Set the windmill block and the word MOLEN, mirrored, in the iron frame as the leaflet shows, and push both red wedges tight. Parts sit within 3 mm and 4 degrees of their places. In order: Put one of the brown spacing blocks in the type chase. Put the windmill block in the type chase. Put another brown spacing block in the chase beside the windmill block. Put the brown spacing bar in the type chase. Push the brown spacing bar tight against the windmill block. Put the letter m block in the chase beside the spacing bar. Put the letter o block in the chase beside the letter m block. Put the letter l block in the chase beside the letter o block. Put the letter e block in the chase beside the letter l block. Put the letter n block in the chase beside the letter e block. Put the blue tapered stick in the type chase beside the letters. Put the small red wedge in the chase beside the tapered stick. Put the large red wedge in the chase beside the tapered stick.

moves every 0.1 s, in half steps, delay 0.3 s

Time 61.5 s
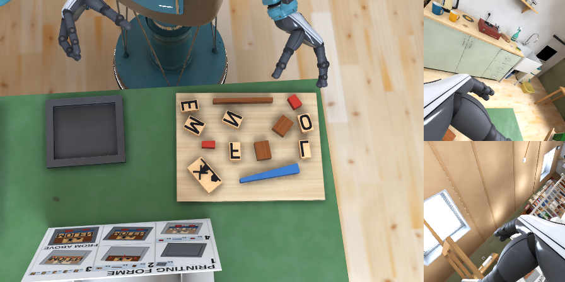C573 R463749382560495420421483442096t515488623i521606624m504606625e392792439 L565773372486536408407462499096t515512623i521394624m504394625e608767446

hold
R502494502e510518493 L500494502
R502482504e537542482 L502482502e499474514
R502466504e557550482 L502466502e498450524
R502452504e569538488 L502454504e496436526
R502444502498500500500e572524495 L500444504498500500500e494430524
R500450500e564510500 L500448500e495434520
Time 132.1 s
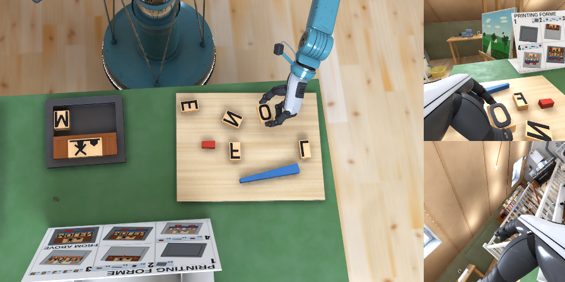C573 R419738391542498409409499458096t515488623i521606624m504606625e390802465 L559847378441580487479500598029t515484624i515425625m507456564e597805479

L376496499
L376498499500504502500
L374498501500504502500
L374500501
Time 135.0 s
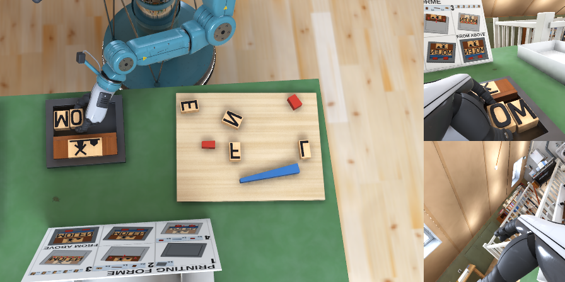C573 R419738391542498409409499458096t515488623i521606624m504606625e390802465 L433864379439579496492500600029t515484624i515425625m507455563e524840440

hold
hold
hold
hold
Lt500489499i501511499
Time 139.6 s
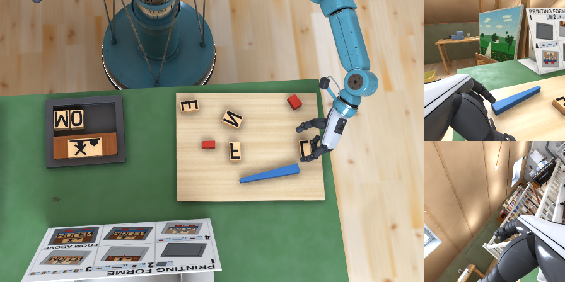C573 R419738391542498409409499458096t515488623i521606624m504606625e390802465 L584854359438579494493501600044t515494625i515412626m507457574e592807453

hold
hold
L500504500t500498500i500502500
L502510502500498500500t500496500i500504500
L502524502i500504500
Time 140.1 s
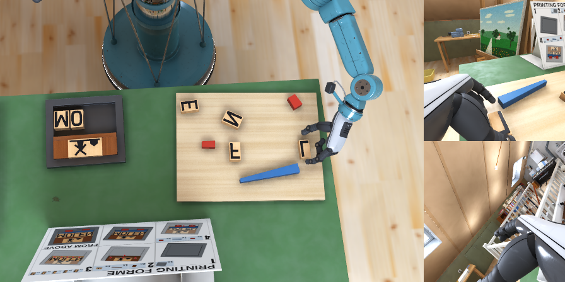C573 R419738391542498409409499458096t515488623i521606624m504606625e390802465 L587857358438579496493500600044t515494625i515412626m507457574e591808450

L500534500t500496500i500504500
L498528500t500496500i500504500
L500514500i500505500
Lt500497500i500505500
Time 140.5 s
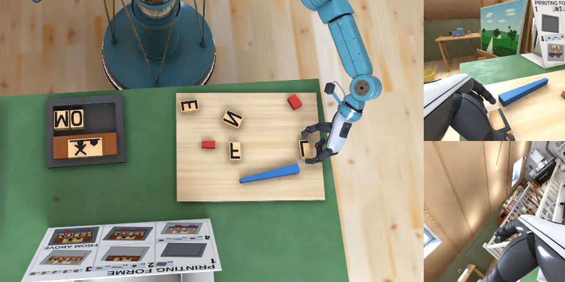C573 R419738391542498409409499458096t515488623i521606624m504606625e390802465 L588860359439579495492500600040t515491625i515416626m507457574e590809449

Lt500497500i500505500
Lt500496500i500505500
Lt500496500i500502500
Lt500497500i500504500
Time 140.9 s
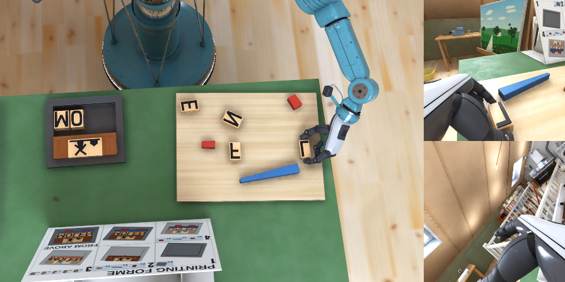C573 R419738391542498409409499458096t515488623i521606624m504606625e390802465 L588864359439579495492500600033t515487625i515421626m507457574e588811448

Lt500493499i501509499m500500498
L500496500t501488498i502514497m500500497
L500474500t501487498m500500497
L496450500t501485498i501514497m500500497
L472440505498498498500i501513498m500500497e531474539
L442442510494498498500m500500497e529480555
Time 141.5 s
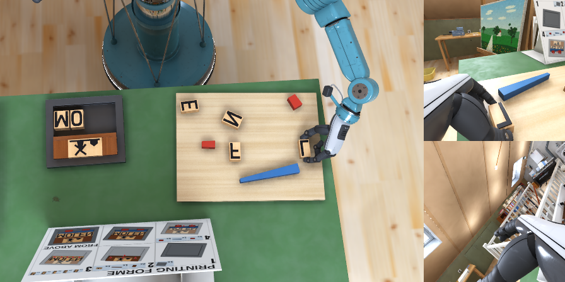C573 R419738391542498409409499458096t515488623i521606624m504606625e390802465 L588863359439579495492500600029t515485624i515425626m507457572e589811448

L410454516492498498500m500500497e524488559
L388466519490498498500e517492552
L374478519494498500500m500500497e513488534
L370482519e512478512
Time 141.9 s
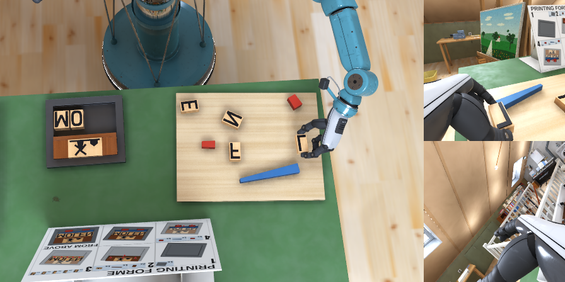C573 R419738391543498410409499457096t515488623i521606624m504606625e390802465 L584854359440579494491501600029t515485624i515425625m507457569e594806456

L368486520
L370490519504502504500m500499498
L370492519508502504500
L370494517508502502500
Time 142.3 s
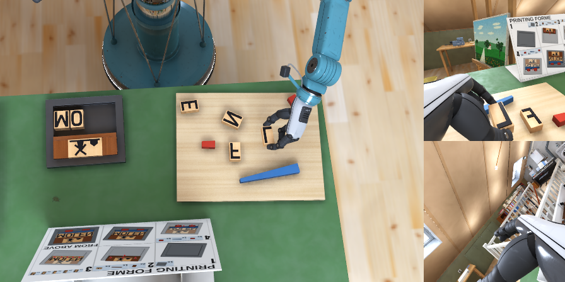C573 R419738391542498409409499458096t515488623i521606624m504606625e390802465 L556847363441580488489507599029t515485624i515425625m507456565e597803463

L372496517508504502500
L372498517510504502500e458540443
L374502517510502502500
L372502517510502502500
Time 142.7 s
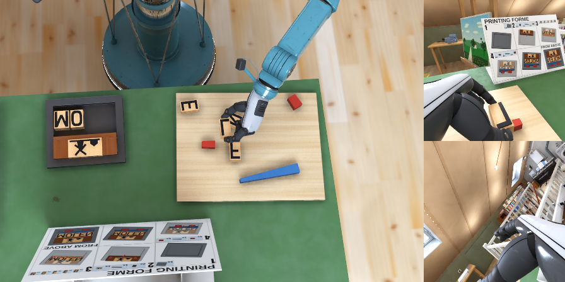C573 R419738391542498409409499458096t515488623i521606624m504606625e390802465 L532845367440580492491503600029t515485624i515425625m507456563e596802456

L370504517510504500500
L368504518508504500500
L370506519
L372508519
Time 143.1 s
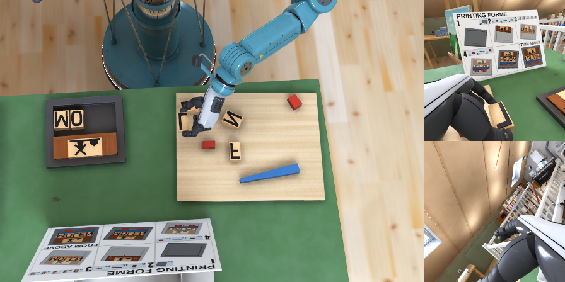C573 R419738391542498409409499458096t515488623i521606624m504606625e390802465 L501845371439579500493495600029t515485624i515425625m507455563e584814444

L372512519498500500500
L375518521496498500500
L383524521492498500500
L394530519488496502500e412528510
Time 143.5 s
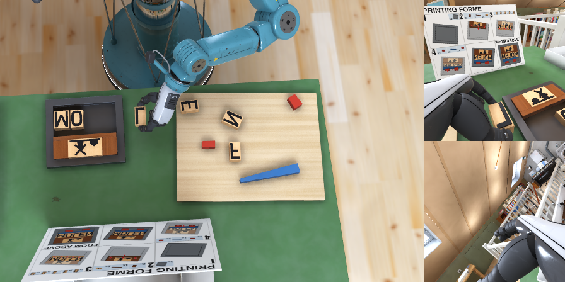C573 R419738391542498409409499458096t515488623i521606624m504606625e390802465 L473847375440580504495491599029t515485624i515425625m507455563e561828435

L422538514488496502500
L450542509492498502500
L478528505
L494510500
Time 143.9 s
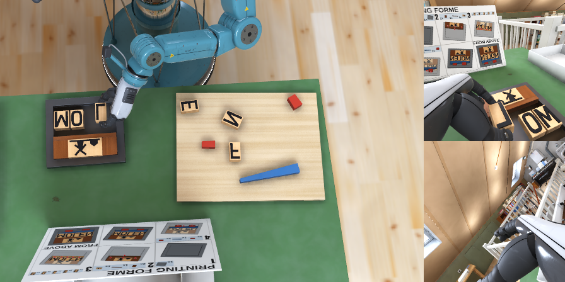C573 R419738391542498409409499458096t515488623i521606624m504606625e390802465 L448852379439580499493496600029t515485624i515425625m507455563e539836434

L500502500
hold
L502504500
L502520500498498500500
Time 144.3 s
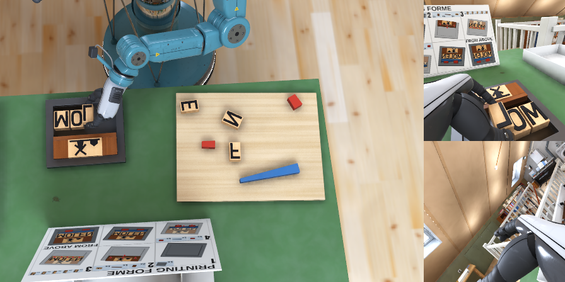C573 R419738391542498409409499458096t515488623i521606624m504606625e390802465 L441857380439579495492500600029t515485624i515425625m507455563e533838437

L502536500
L502536500500498500500
L502526500
L500518500
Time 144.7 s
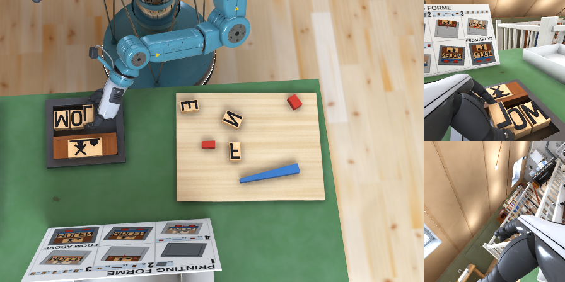C573 R419738391542498409409499458096t515488623i521606624m504606625e390802465 L441858380439579495492500600029t515485624i515425625m507455563e534839438

L500510500
L500504500
hold
hold
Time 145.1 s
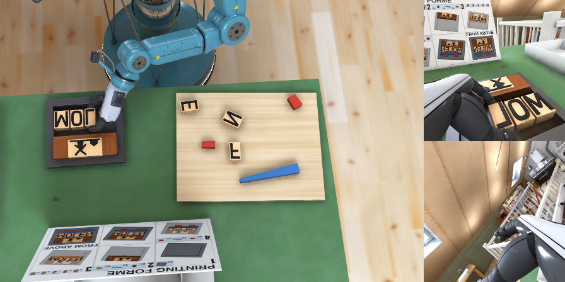C573 R419738391542498409409499458096t515488623i521606624m504606625e390802465 L442865380439579494491500600029t515485624i515425625m507455563e534840440

L500500500t501493499i500507499
L500498500t499500500i500501500
L500500500t500501500i500499500
Lt500501500i501498500
L500500500t500502500i500498500
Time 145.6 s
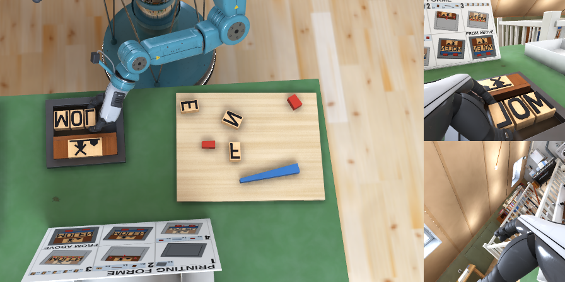C573 R419738391542498409409499458096t515488623i521606624m504606625e390802465 L441866380439579494491500600029t516485624i515425625m507455563e534840440

L500494502t500503500i500497500
L500476502t500505500i500494500m500501504
L500462500t500503500m500500506
L500470500t500501500m500500506
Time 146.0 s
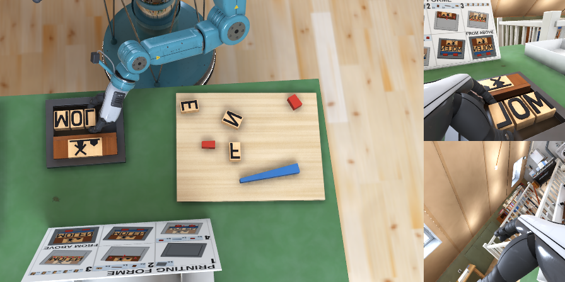C573 R419738391542498409409499458096t515488623i521606624m504606625e390802465 L442866380439579494491500600033t515487624i516422625m507455563e534840440

Lm500500506
Lm500501505
hold
L502496500500502500500t500502500i500497500m500500502
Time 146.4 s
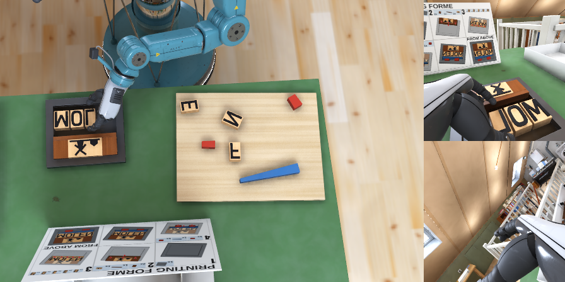C573 R419738391542498409409499458096t515488623i521606624m504606625e390802465 L442860381439579494491500600039t515491624i516417625m507456568e533839439

L518474500500512500500t500504500i500496500e531486479
L536454501500524500500t500503500e559472464
L558454502500538500500e589456462
L572466504500548500500e609442465
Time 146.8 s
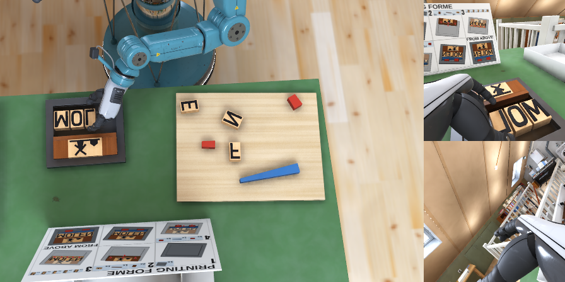C573 R419738391542498409409499458096t515488623i521606624m504606625e390802465 L442859381439579495492500600040t515491624i516415625m507457574e534839439

L578476506500552500500e613428469
L580482506502554500500
L582486504502554500500
L582490504502554500500
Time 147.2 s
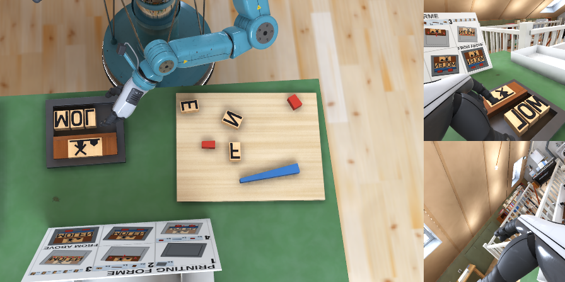C573 R419738391543498410409499457096t515488623i521606624m504606625e390802465 L455851382440579512521501598044t515494624i516413625m507457574e551831432

L582494504502554502500
L580496502500554502500
L578500504500554500500
L578504506500554500500
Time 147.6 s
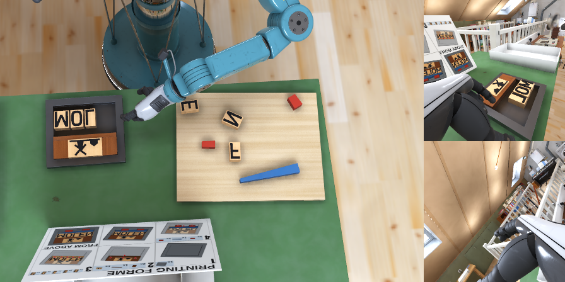C573 R419738391543498410409499457096t515488623i521606624m504606625e390802465 L472848384450579535557500582044t515494624i516413625m507457574e570814427

L578508506502554500500
L576512506502554500500
L570520508502552500500
L562526508500546500500
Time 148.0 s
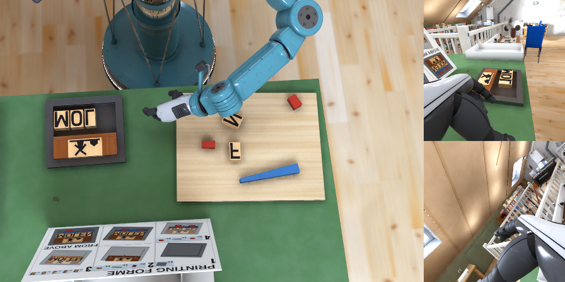C573 R419738391542498409409499458096t515488623i521606624m504606625e390802465 L488848386464579549581500559044t515494624i516413625m507457574e575808427

L546536507500534500500
L530544505502522500500
L514530502502512498500
L506512500
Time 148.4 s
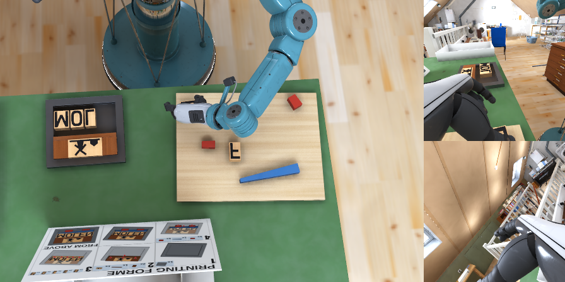C573 R419738391542498409409499458096t515488623i521606624m504606625e390802465 L503852388484579559597501526044t515494624i516413625m507457574e571809424

hold
hold
L502502500t500497500i500503500
L502508498498500500500t500495500i500505500
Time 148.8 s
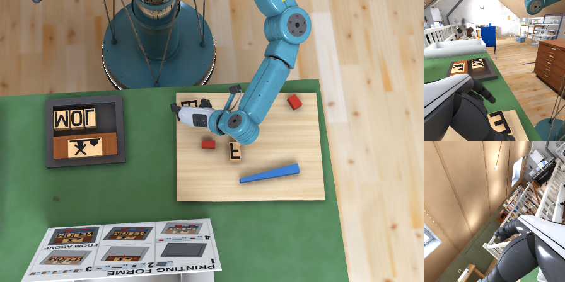C573 R419738391542498409409499458096t515488623i521606624m504606625e390802465 L508858388490579561599500516044t515494624i516413625m507457574e568810422

L502522498
L500532500t500496500i500505500
L500526500t500496500i500505500
L500514500i500505500
Lt500497500i500505500
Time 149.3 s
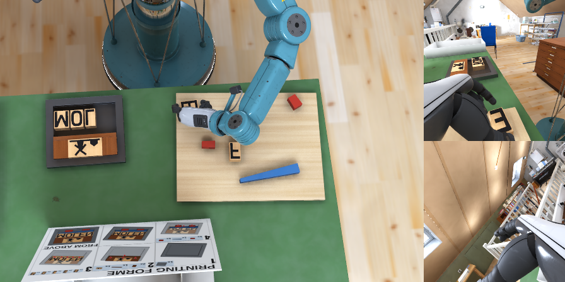C573 R419738391542498409409499458096t515488623i521606624m504606625e390802465 L508860388490579560599500516038t515490624i516417625m507457574e567811423

Lt500497500i500505500
Lt500501500i499500500
Lt500496500i500504500
Lt501490499i501509499m500500497
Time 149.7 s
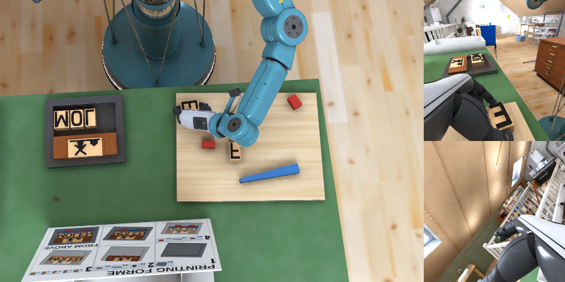C573 R419738391542498409409499458096t515488623i521606624m504606625e390802465 L508864388490579560599500516031t515486624i516422626m507457574e566813423

Lt501486498i502513498
L500496500m500500497
L500476500t501486498i501515497m500500497
L498452500m500500497
L484442498500488500500m500500497
L468446497500474500500m500500497
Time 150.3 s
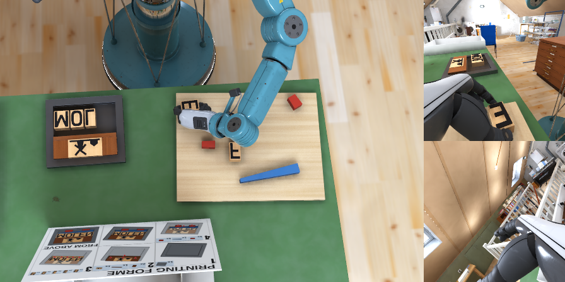C573 R419738391542498409409499458096t515488623i521606624m504606625e390802465 L508863388490579560599500516029t515484624i516424626m507456571e566812423

L452460495502462500500
L442472494502454500500t500486498m500500497
L436482494500448500500
L434488494498446502500e524490515
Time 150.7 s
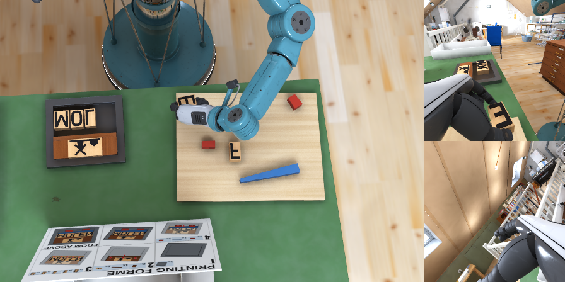C573 R419738391543498409409499458096t515488623i521606624m504606625e390802465 L505853388485579559597500525029t515484624i515425625m507456567e571809424

L432492494498446502500m500499498
L432496494500448500500
L432500496500448500500
L430502496500446502500
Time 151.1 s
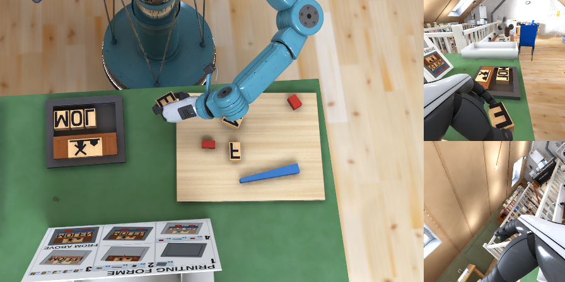C573 R419738391543498409409499458096t515488623i521606624m504606625e390802465 L491848386466579550582499557029t515484624i515425625m507456564e576807427

L430504498498446502500
L428506496498448500500
L428510494498446500500
L430514494498446500500
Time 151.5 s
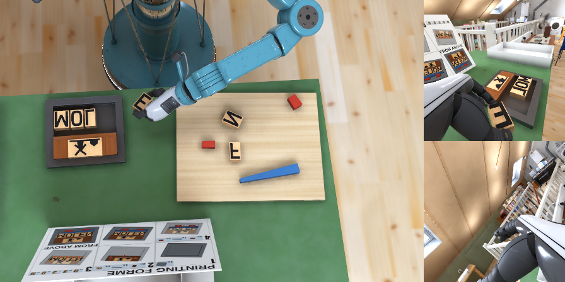C573 R419738391542498409409499458096t515488623i521606624m504606625e390802465 L475848384449579534554499584029t515484624i515425625m507455563e575809427

L436518496498450500500
L442524496498454500500
L456536497500464500500
L470540499500476498500
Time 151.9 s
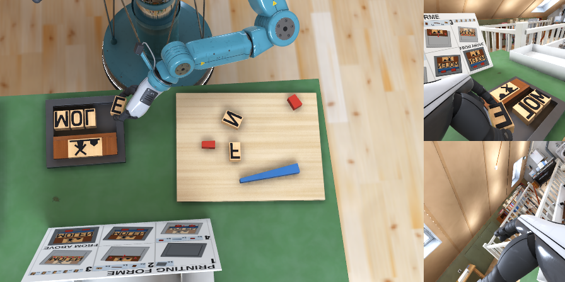C573 R419738391542498409409499458096t515488623i521606624m504606625e390802465 L460850383440579512519500598029t515484624i515425625m507455563e561824429

L484530500500488498500
hold
hold
hold
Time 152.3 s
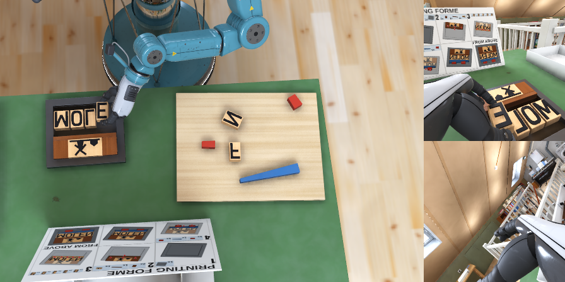C573 R419738391542498409409499458096t515488623i521606624m504606625e390802465 L450856381439579496493500600029t515484624i515425625m507455563e545835434

L500504498498498500500
L500510496498498498500
L500522496
L500530498
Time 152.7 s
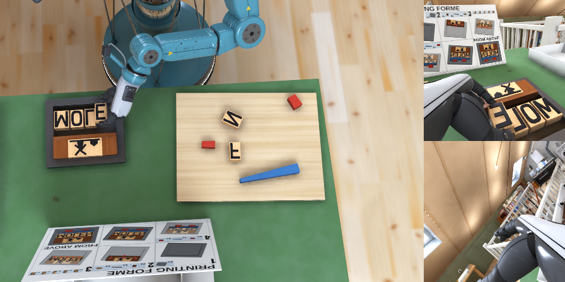C573 R419738391542498409409499458096t515488623i521606624m504606625e390802465 L449858381439579494491500600029t515484624i515425625m507455563e544835435

L500532500
L502526500
L500516500
L500510500
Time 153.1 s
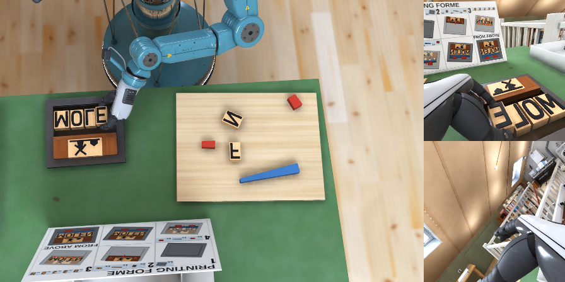C573 R419738391542498409409499458096t515488623i521606624m504606625e390802465 L449862381440580494491501600029t515484624i515425625m507455563e543836436

hold
hold
Lt500489499i501511499
L500500500t500496500i500504500
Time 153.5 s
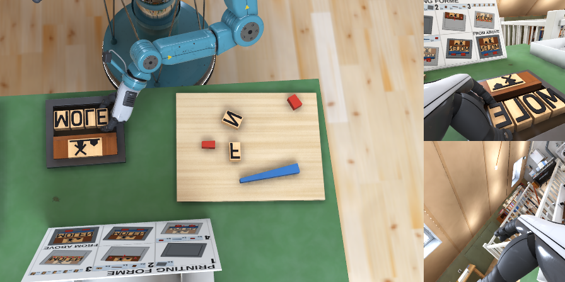C573 R419738391542498409409499458096t515488623i521606624m504606625e390802465 L449866381440580494491501600029t515484624i515425625m507455563e543837438

Lt500501500i500499500
L500502500t500501500
Lt500502500i500499500
L500496502t500502500i500498500
L500476502t500506500i500493500m500500502
L500460500t500505500m500501506
L500470500t500502500
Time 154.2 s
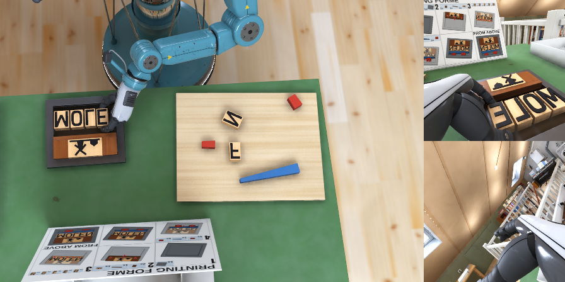C573 R419738391542498409409499458096t515488623i521606624m504606625e390802465 L450866381440580494491501600032t515486625i515423626m507455563e543837438

Li500499500m500500506
L500498500m500500506
hold
hold
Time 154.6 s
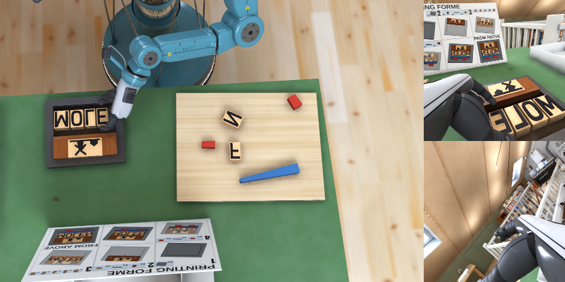C573 R419738391542498409409499458096t515488623i521606624m504606625e390802465 L450860381440580493490501600040t515491625i515416626m507456568e543837437

hold
L522472501494490498500t500503500i500496500e512498500
L550446505488478494500e522498503
L580446506484466490500t500503500e530502515
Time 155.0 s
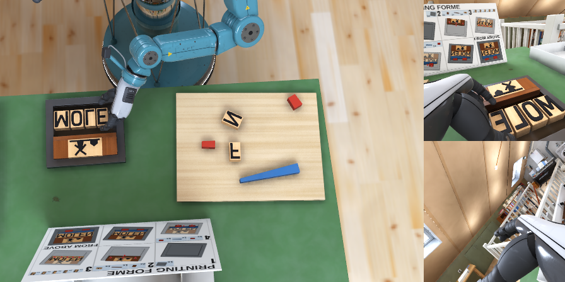C573 R419738391542498409409499458096t515488623i521606624m504606625e390802465 L450860381440580494490501600039t515490625i515416626m507456573e543836436

L606460505484456488500e537504527
L620472503488452490500e545502533
L624480503494454494500e551498531
L626488503498456498500e555494531
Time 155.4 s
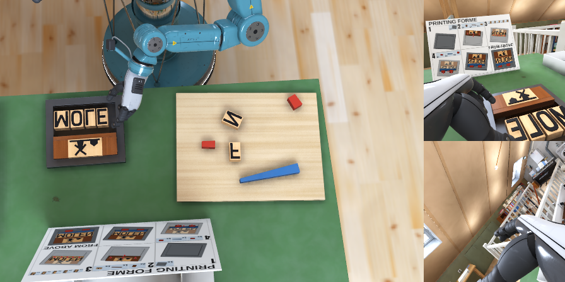C573 R419738391543498410409499457096t515488623i521606624m504606625e390802465 L460852381445581479477509597043t515493625i515413626m507456574e547836438

L628494501502456500500e557488532
L628500501502456500500e557484532
L628504501502456502500e557482534
L628510501504458506500e561478542
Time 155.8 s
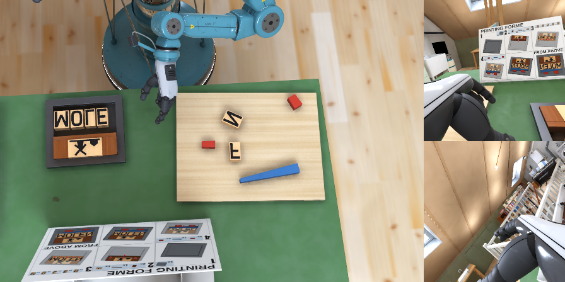C573 R419738391543498410410499457096t515488623i521606624m504606625e390802465 L486847381459581458447516583044t515494625i515412626m507456574e558836445

L628516499504460510500e563472548
L620524501504464516500e559470554
L604534501502470518500e550474559
L576544500502478512500e529484549
